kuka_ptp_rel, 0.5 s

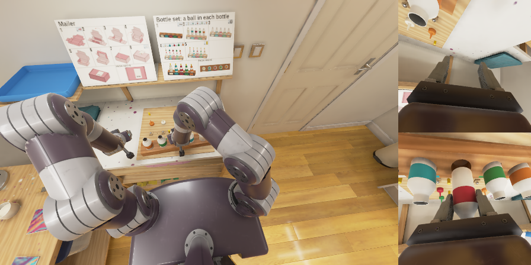R joints -42 28 29 108 32 -26 -13, 443 81 140, 60 22 -77, -35 94 -1, 52. L joints 23 2 44 120 0 -31 0, 432 350 200, 66 28 -70, -39 92 0, 68. Torso joints 794. Base. Camera 11 -6 807, 54 -7 -84, -13 -99 0

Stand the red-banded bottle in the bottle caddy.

R: PTP_REL {A1 -0.06, A2 1.93, A3 1.05, A4 -1.60, A5 -1.41, A6 -0.61, A7 1.76}
R: GRIP(40.0)
L: PTP_REL {A1 0.10, A2 0.07, A3 -0.01, A4 -0.08, A5 -0.17, A6 0.04, A7 0.09}
